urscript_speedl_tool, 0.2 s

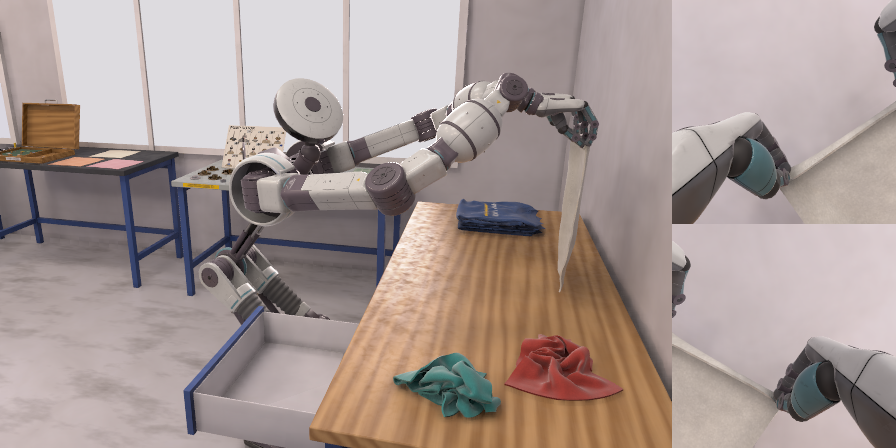R 711 271 1593, 51 85 -13, 82 -53 -21, 0, tips 20 51 153, 31 60 154, 6 64 155. L 776 280 1832, 51 85 -13, -82 53 21, 0, tips 19 -53 151, 26 -65 153, 4 -68 154. Base. Camera 1587, 0 31 95, 100 0 0

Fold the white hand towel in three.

speedl(in_tool([0.003, -0.070, 0.081, 0.09, -0.01, 0.04]), a=5) # right
rq_move(255) # right
set_thumb([0.000, 0.000, 0.000]) # right
set_index([0.000, 0.000, 0.000]) # right
set_middle([0.000, 0.000, 0.000]) # right
speedl(in_tool([0.003, 0.080, 0.096, -0.08, -0.02, 0.00]), a=5) # left
rq_move(255) # left
set_thumb([0.000, 0.000, 0.000]) # left
set_index([0.000, 0.000, 0.000]) # left
set_middle([0.000, 0.000, 0.000]) # left
set_base([0.000, 0.000, 0.00])
